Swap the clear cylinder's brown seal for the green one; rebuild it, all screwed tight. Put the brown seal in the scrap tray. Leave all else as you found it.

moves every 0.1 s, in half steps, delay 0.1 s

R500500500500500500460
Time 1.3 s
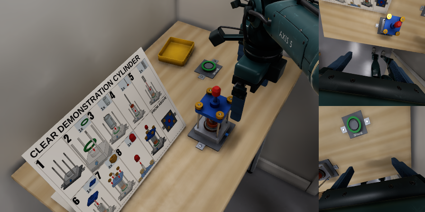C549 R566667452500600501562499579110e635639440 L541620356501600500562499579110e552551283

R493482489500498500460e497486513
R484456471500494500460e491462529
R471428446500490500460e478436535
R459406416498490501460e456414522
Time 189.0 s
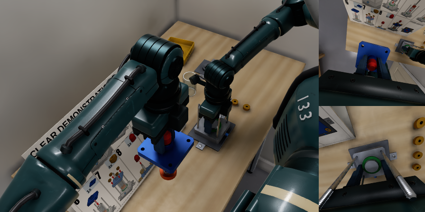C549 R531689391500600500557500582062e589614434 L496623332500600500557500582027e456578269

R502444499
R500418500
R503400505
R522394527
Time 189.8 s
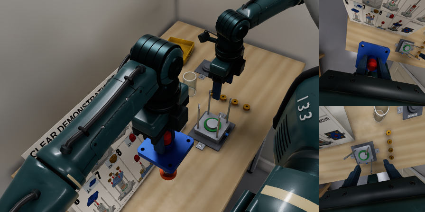C549 R538658403500600500557500582066e604598439 L496623332500600500557500582027e456578269

R461504618e490496501
R413528593e428512500
R386556569e395524494
R402572542
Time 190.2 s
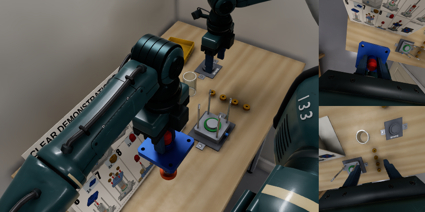C549 R530660429500600500557500582066e604598439 L496623332500600500557500582027e456578269

R435572521
R469546508
R490516501
R498502499501500502500
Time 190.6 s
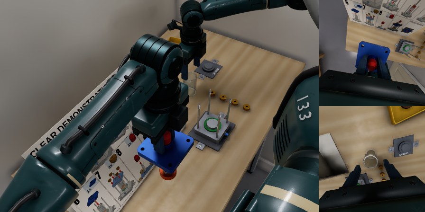C549 R516673435501600500557500582066e589604436 L496623332500600500557500582027e456578269

hold
R500504500501500502503
R499522498
R498540499
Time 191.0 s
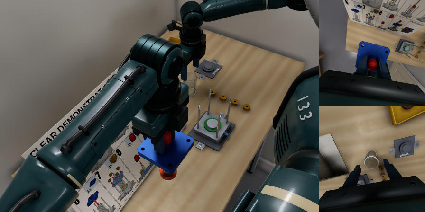C549 R515674435499600500557500582070e589605436 L496623332500600500557500582027e456578269

R498542501500498500500
R500534500
R500518500
hold
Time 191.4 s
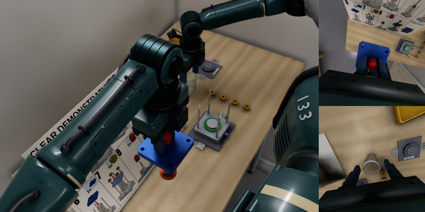C549 R515683435500600500556500583069e588608435 L496623332500600500557500582027e456578269

hold
hold
R500500500500500500460
R500500500500500500460
R500500500500500500460
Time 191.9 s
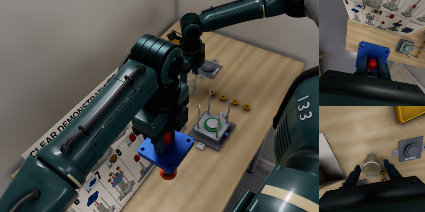C549 R515683435500600500556500583062e588608435 L496623332500600500557500582027e456578269

R500500500500500500460
R500500500500500500460
R502500499500500500490
R502500499500500500490
R500500500500500500490
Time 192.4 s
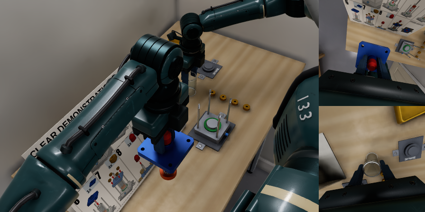C549 R515683435500600500556500583047e588608435 L496623332500600500557500582027e456578269

hold
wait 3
R500476500
R499448498
R500420492e506460509
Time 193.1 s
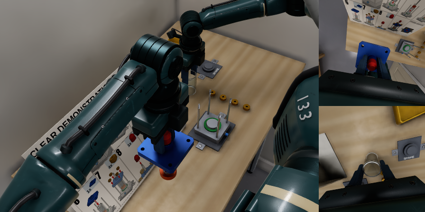C549 R515679435499600500556500583047e588608435 L496623333500600500557500582027e456578269

R497402480
R489394451
R486394415
R498402389
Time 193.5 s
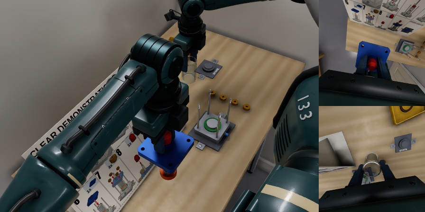C549 R513658427499600500557500582047e589599436 L496623333500600500557500582027e456578269

R518416379e483460498
R544452383
R565486394
R570502420
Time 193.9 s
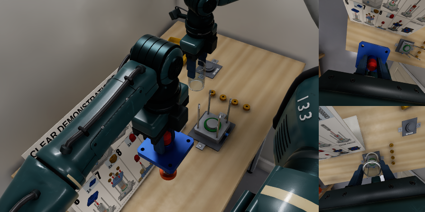C549 R521643399499600501556500583047e587591436 L496623332500600500557500582027e456578269

R562512444
R537550469
R514590490e506540498
R502604499e503546497
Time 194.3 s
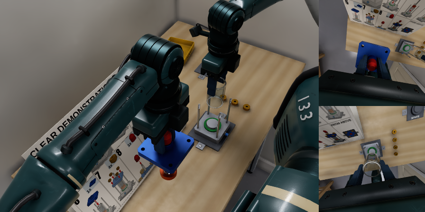C549 R530653391500600500557500582047e590597437 L496623332500600500557500582027e456578269

R500598500e501544496
R499576498e499534496
R500550500
R500524500
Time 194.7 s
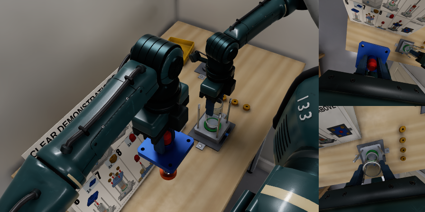C549 R530669391500600500556500583047e590603436 L496623332500600500557500582027e456578269

R500506500
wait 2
R502502499
R502506499
R502510501
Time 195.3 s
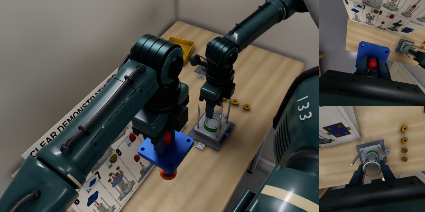C549 R530672391499600500556501583047e590605436 L496623332500600500557500582027e456578269

R501512502
R500512500
R502510499501500498500
R502512499
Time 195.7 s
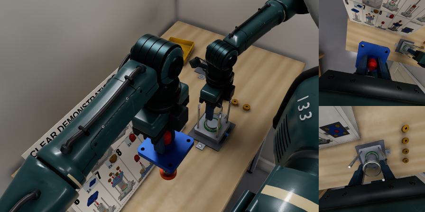C549 R530674391500600500556500583047e589606436 L496623332500600500557500582027e456578269

hold
R500500500
hold
R502500499500500500500
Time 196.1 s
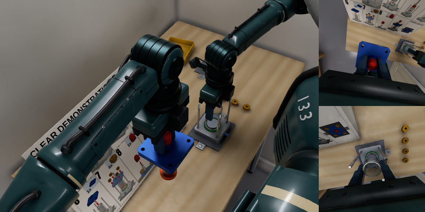C549 R530674391500600500556500583047e589606436 L496623332500600500557500582027e456578269

R502500499
hold
hold
R502500499500500500519
R502494499
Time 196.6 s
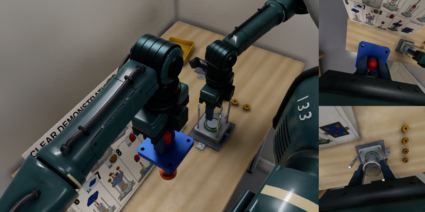C549 R530674391500600500556500583047e589606436 L496623332500600500557500582027e456578269

R500472500
R500444500
R502418499
R502408501500498500500 L503496503
